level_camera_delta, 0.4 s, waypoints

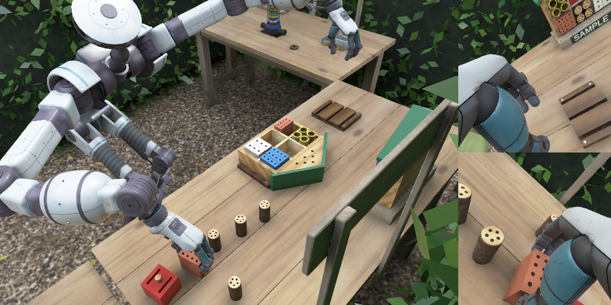R -166 870 522, 0 100 0, 85 0 -52, 72, tips 21 12 153, 29 105 155, 6 102 155. L 409 696 1321, 1 100 0, -68 0 73, 51, tips 21 -23 153, 30 -94 155, 6 -94 154. Camera 940, -5 68 73, 100 7 0

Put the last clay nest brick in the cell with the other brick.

R500492500500500500482t501518499i500487499m500493499 L500500500t500500500i500500500m500500500
